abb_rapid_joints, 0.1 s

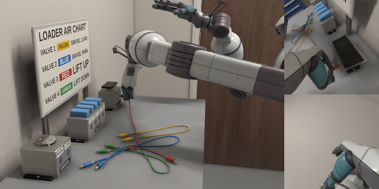R joints 73 57 3 140 30 -59 126, 651 -286 450, 71 70 13, 66 -71 24, 119, tips 21 -14 152, 30 130 154, 6 130 155. L joints 136 -16 -99 45 -83 98 -24, 824 -308 39, 8 -41 -91, 7 -91 42, 0, tips 23 -48 133, 28 -68 135, 9 -54 81. Torso joints 271. Camera 485 1062 488, 19 -94 -30, -98 -20 0
T_ROB_R: MoveAbsJ [72.9,57.2,3.0,139.8,29.9,-59.4,126.2], vmax, fine, tool0;
T_ROB_R: g_MoveTo 119.0;
T_ROB_R: Set_thumb [21.3,-13.5,151.9];
T_ROB_R: Set_index [30.0,129.6,153.6];
T_ROB_R: Set_middle [5.7,130.3,154.5];
T_ROB_L: MoveAbsJ [135.8,-16.2,-99.2,45.1,-82.6,98.1,-24.5], vmax, fine, tool0;
T_ROB_L: g_MoveTo 0.0;
T_ROB_L: Set_thumb [23.5,-48.4,132.6];
T_ROB_L: Set_index [27.6,-67.5,134.9];
T_ROB_L: Set_middle [8.9,-54.1,81.4];
Set_torso [270.7];

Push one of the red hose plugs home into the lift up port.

T_ROB_R: MoveAbsJ [72.9,57.1,2.7,139.5,29.8,-59.3,126.1], vmax, fine, tool0;
T_ROB_L: MoveAbsJ [135.5,-17.1,-99.5,41.9,-83.0,98.2,-26.8], vmax, fine, tool0;
T_ROB_L: g_MoveTo 0.2;
T_ROB_L: Set_thumb [26.5,-61.4,125.6];
T_ROB_L: Set_index [30.6,-54.5,127.9];
T_ROB_L: Set_middle [8.9,-55.1,79.1];
